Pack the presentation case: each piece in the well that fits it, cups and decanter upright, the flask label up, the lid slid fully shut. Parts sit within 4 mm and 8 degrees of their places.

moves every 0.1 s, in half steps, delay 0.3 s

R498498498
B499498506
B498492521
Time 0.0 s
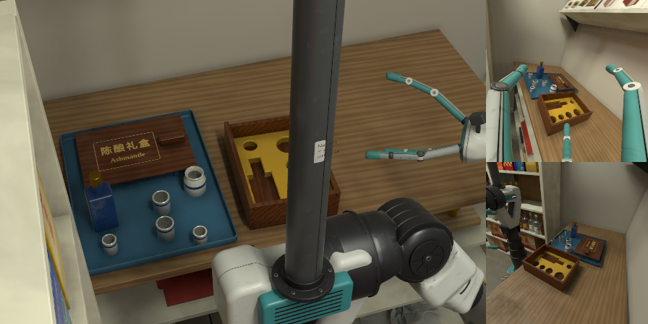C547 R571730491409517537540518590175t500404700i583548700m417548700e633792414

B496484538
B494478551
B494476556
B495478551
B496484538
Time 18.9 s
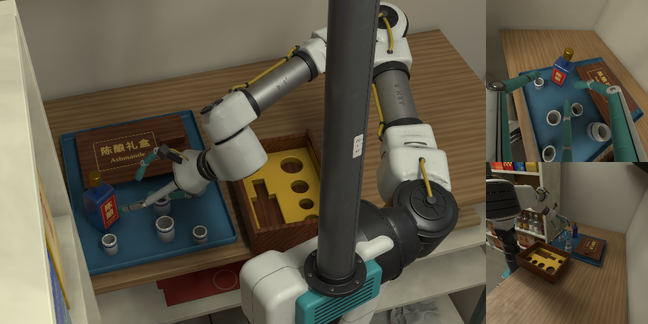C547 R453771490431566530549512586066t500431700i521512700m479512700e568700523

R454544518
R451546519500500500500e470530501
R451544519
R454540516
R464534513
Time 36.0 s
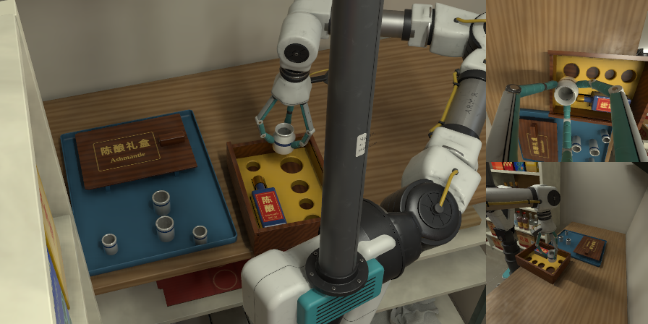C547 R531777531496599512473510404043t500471699i524514699m476514699e621699510

R499516497
hold
hold
R499498496
hold
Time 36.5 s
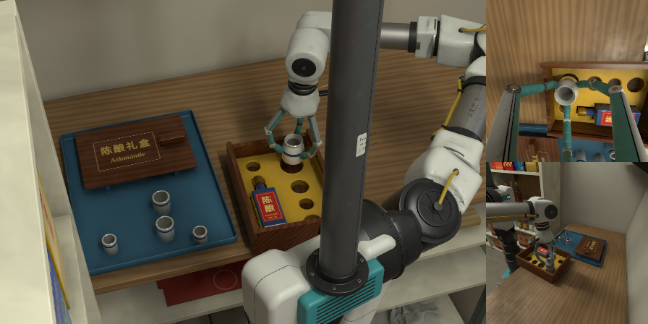C547 R533784532497599512470511405043t500471699i524514699m476514699e622702510

hold
R499502497499500502500
R499510497499500504500
R499520497499500504500
R499528497
R499532497
R499532497
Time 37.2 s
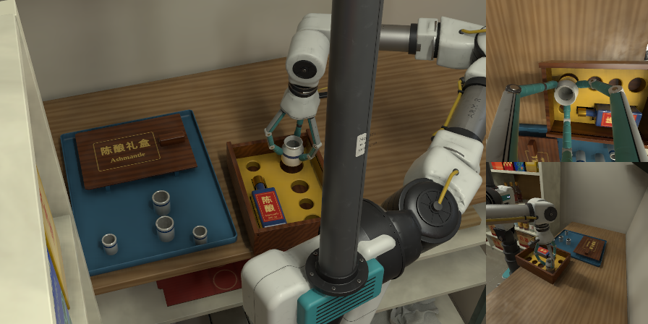C547 R533786532496599511470509405043t500471699i524514699m476514699e623703510

R501528498
R499522496
R499512497
hold
hold
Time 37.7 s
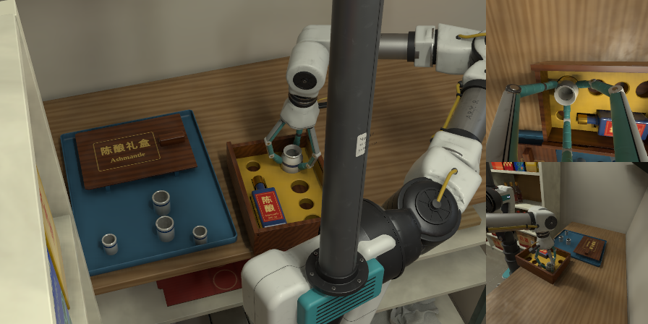C547 R533793532496599511470509405043t500471699i524514699m476514699e623706511

hold
R499498497t500509498i487492496m513492496
R499500497t500503500i495497499m504497499
Rt500499500i501500500m499500500
Rt500499500i501501500m499501500
Rt500498500i502501500m499501500
Rt500498500i502501500m498501500
R501494496t500495500i506503500m495503500
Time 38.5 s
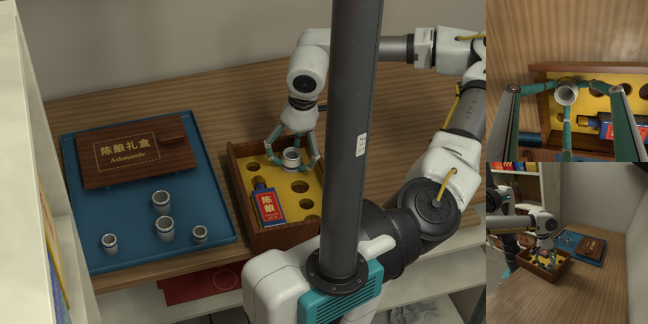C547 R533794532495599511470509405047t500470699i525515700m475515699e623706511

R499488496m495503500
R499474497t500497500m496502500e508492494
R499458497e509484492
R496434494499500502500
R485416487498498506500
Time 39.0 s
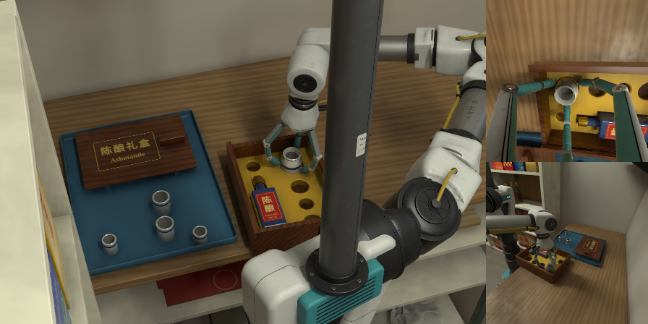C547 R533793532495599511470509405059t500464699i531518700m469518699e623705511

R460418470497494516500
R432434450494488525500
R410456434493484534500e500502500
R402472429492482537500e497508503
R396482425490482537500e489508509
